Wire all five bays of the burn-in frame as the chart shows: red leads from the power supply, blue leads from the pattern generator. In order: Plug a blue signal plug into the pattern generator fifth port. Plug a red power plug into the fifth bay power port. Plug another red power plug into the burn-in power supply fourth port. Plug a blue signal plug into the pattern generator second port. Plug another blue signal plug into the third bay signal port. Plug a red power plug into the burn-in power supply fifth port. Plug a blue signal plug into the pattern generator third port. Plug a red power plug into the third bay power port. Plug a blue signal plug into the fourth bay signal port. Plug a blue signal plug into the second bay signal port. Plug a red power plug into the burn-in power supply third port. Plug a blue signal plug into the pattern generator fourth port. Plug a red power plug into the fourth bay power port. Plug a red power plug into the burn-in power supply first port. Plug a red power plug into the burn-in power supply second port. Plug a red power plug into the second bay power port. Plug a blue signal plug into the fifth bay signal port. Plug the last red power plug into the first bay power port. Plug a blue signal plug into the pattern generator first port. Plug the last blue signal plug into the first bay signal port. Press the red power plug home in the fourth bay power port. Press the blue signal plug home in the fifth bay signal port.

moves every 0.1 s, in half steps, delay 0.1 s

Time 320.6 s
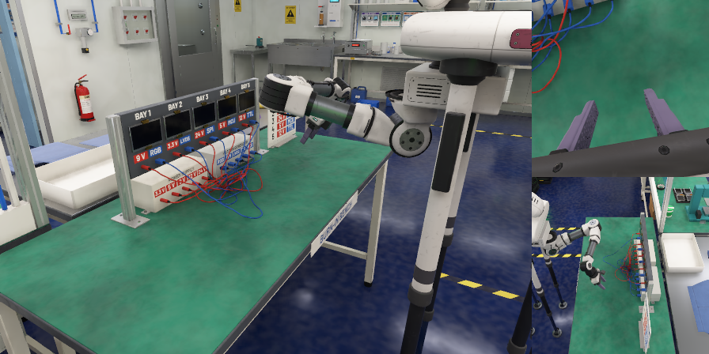C522 R537608601457587526553500585060e508546514

hold
hold
hold
hold
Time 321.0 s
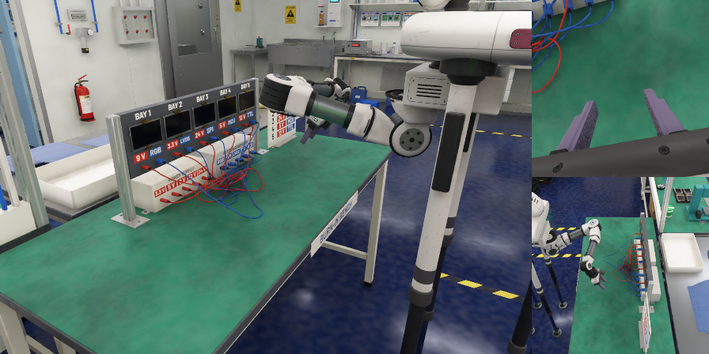C522 R537608601457587526552500585060e508546514

hold
hold
hold
hold
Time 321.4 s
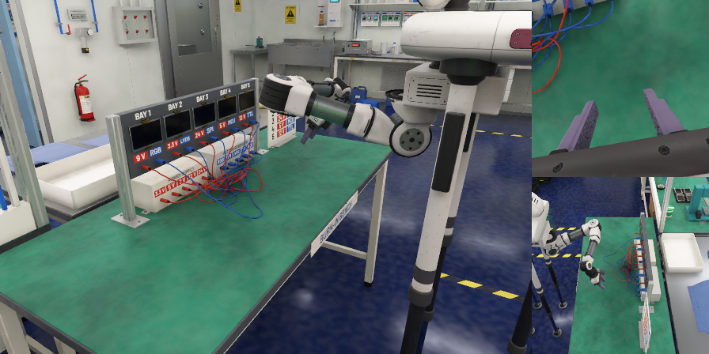C522 R537608601457587526552500585060e508546514

done
